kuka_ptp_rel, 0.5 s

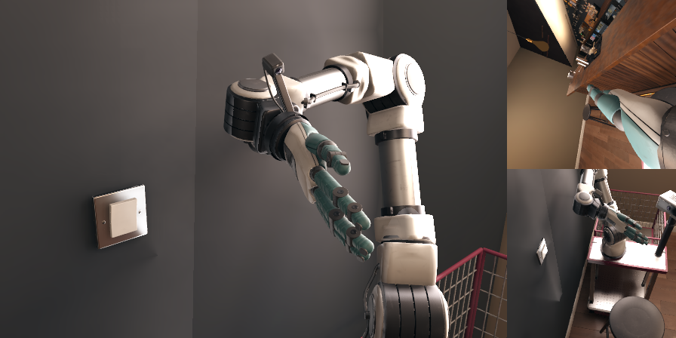R joints -43 -33 -44 120 55 77 20, 520 -4 1389, -46 89 4, 80 43 -43, 29, tips 60 101 76, 27 140 101, 5 150 106, -17 142 101. Camera 976 278 1556, -64 -71 -31, -75 67 1

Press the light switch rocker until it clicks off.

GRIP(0.0)
SET_thumb({thumb_x -25.8, thumb_y -19.1, thumb_z 15.8})
SET_index({index_x 1.8, index_y -24.8, index_z 17.3})
SET_middle({middle_x 1.0, middle_y -94.7, middle_z -46.1})
SET_ring({ring_x 7.2, ring_y -99.6, ring_z -45.7})
